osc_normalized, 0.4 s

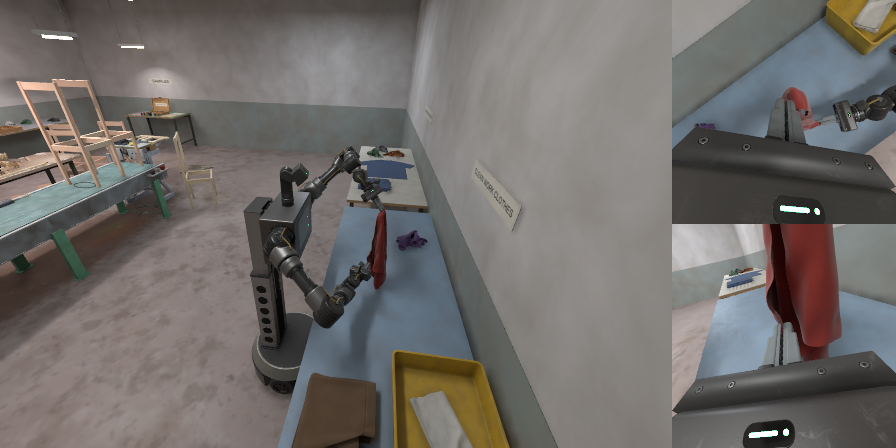R 493 5 179, 37 92 -10, 93 -36 5, 2. L 538 91 500, 62 -32 -72, -68 -67 -29, 2. Base. Camera 482 -1269 1180, -12 86 -50, 99 15 2

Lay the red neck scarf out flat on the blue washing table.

[-0.039, -0.164, 0.146, -0.146, -0.042, -0.028, 0.93, 0.065, 0.079, -0.023, -0.284, 0.194, 0.278, 0.98, 0.000, 0.000, 0.000]
